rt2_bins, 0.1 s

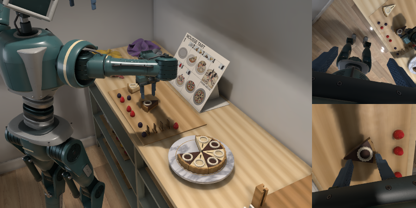R 398 -318 93, -1 -1 -100, -81 59 1, 50. L 352 -18 520, 0 0 -100, 0 -100 0, 110. Base. Camera -751 -914 928, 74 36 -57, 43 -90 0

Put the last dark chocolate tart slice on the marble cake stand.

0 129 128 127 128 128 128 140 128 128 128 128 128 128 0 128 128 128
